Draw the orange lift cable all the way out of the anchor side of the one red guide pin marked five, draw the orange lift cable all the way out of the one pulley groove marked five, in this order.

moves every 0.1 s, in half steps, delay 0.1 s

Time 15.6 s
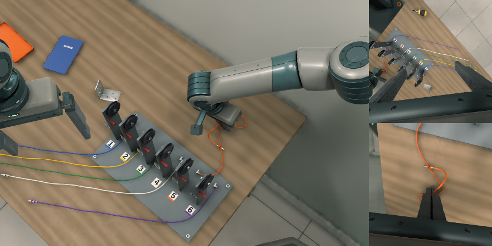C565 R520757365528596507421519558002e575653345 L427666318500600500403500478128e415577236

hold
R503498498500502500520
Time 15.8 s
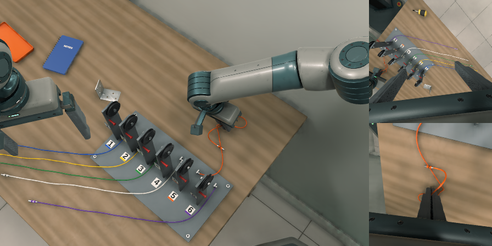C565 R520757365528596507421519558002e575653345 L427666318500600500403500478128e415577236

hold
hold
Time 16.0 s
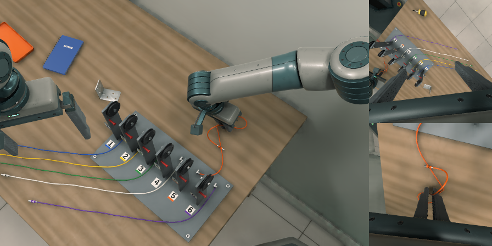C565 R520757365528596506421519558022e575653345 L427666318500600500403500478128e415577236

hold
R502496499500500500538
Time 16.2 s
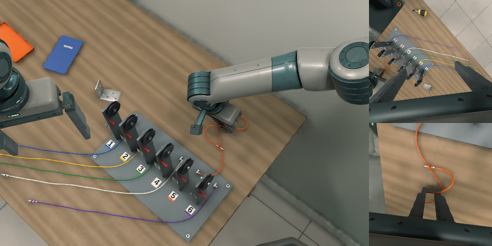C565 R520757365528596506421519558022e575653345 L427666318500600500403500478128e415577236

R499474498
R492444498
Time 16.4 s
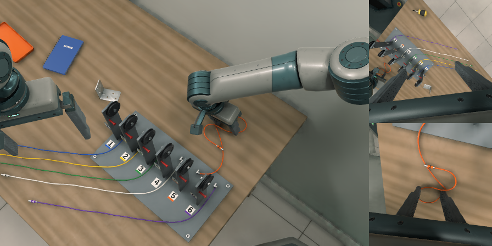C565 R520757365528596506421520558060e575653345 L427666318500600500403500478128e415577236

R479408497
R467386492e486432516
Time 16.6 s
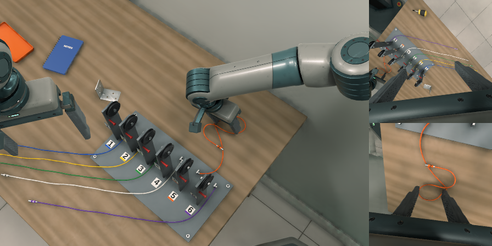C565 R518750365528596506421519558060e575649347 L427666318500600500403500478128e415577236

R451376490e469428503
R439378489e451432486
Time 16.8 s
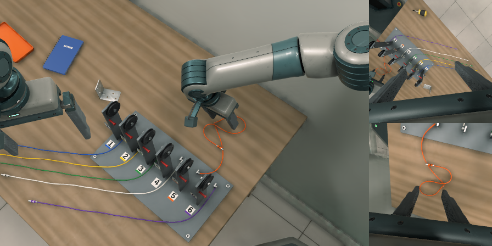C565 R515740365528596507421519558060e574642349 L427666318500600500403500478128e415577236

R435392486e443446472
R438408487
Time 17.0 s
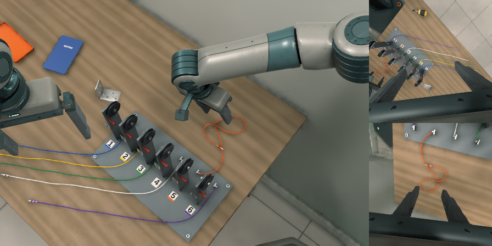C565 R509731364528596506421519558060e570637347 L427666318500600500403500478128e415577236

R459438490500500500500
hold
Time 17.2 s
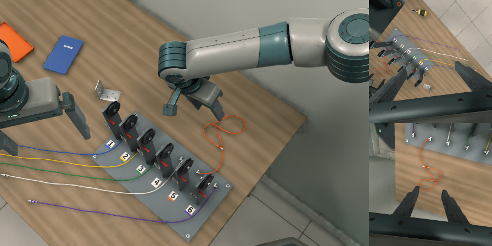C565 R504724363528596506421520558060e566634345 L427666318500600500403500477128e415577236

hold
hold
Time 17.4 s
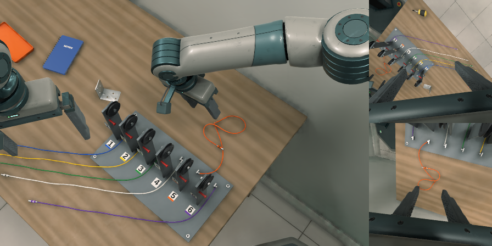C565 R503723363528596506421519558060e565633345 L427666318500600500403500478128e415577236

hold
hold
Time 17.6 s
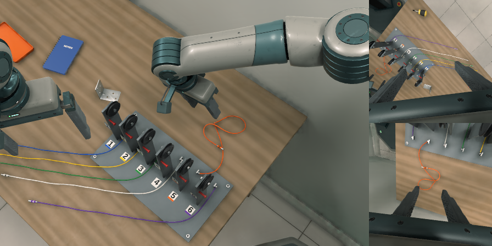C565 R503723363528596506421519558060e565633345 L427666318500600500403500478128e415577237

hold
hold
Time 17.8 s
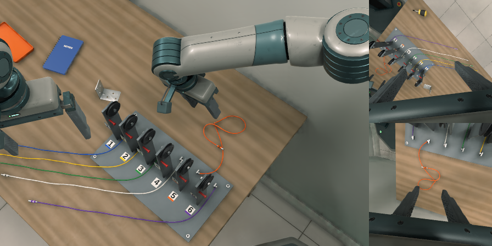C565 R503723363528596506421519558060e565633345 L427666318500600500403500478128e415577236

hold
hold
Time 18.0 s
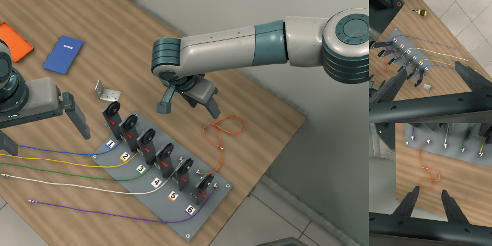C565 R503723363528596506421519558060e565633345 L427666318500600500403500477128e415577236

hold
hold
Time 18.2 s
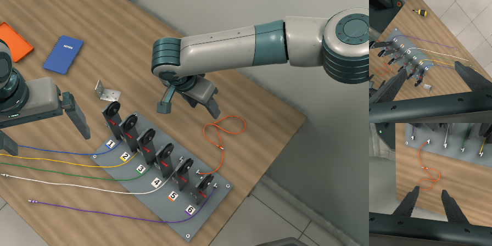C565 R503723363528596506421519558060e565633345 L427666318500600500403500477128e415577236

hold
hold
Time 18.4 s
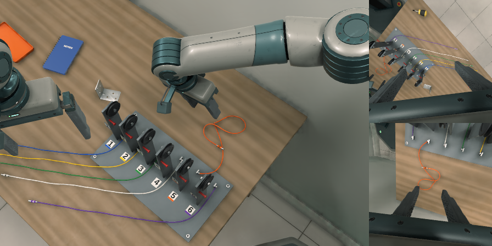C565 R503723363528596506421519558060e565633345 L427666318500600500403500478128e415577236

hold
hold
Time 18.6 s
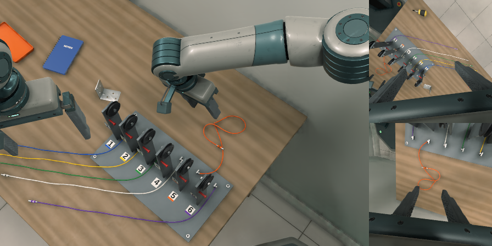C565 R503723363528596506421519558060e565633345 L427666318500600500403500478128e415577236

hold
hold
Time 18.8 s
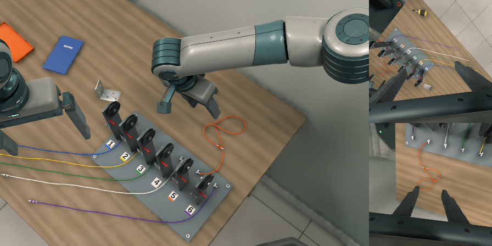C565 R503723363528596506421519558060e565633345 L427666318500600500403500478128e415577236

hold
hold
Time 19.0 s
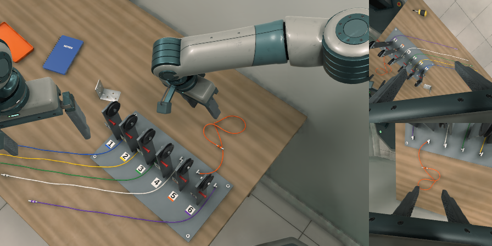C565 R503723363528596506421519558060e565633345 L427666318500600500403500478128e415577236

hold
hold
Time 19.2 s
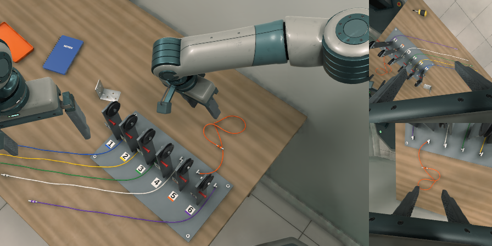C565 R503723363528596506421519558060e565633345 L427666318500600500403500478128e415577236

hold
hold
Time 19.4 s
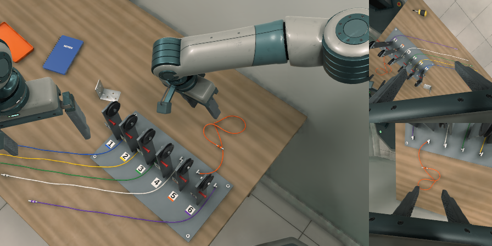C565 R503723363528596506421519558060e565633345 L427666318500600500403500478128e415577236

hold
hold
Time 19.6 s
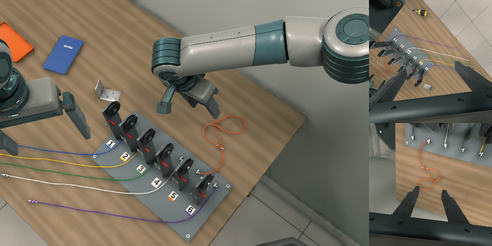C565 R503723363528596506421519558060e565633345 L427666318500600500403500478128e415577236

hold
hold
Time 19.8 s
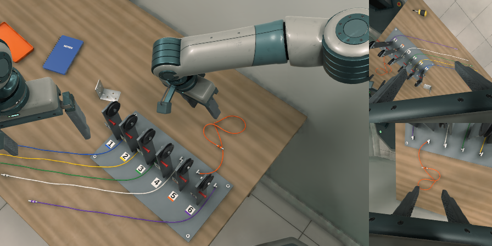C565 R503723363528596506421519558060e565633345 L427666318500600500403500478128e415577236

hold
hold
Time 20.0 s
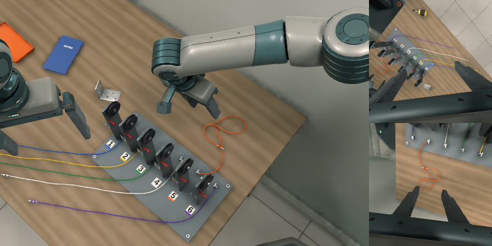C565 R503723363528596506421519558060e565633345 L427666318500600500403500478128e415577236

done
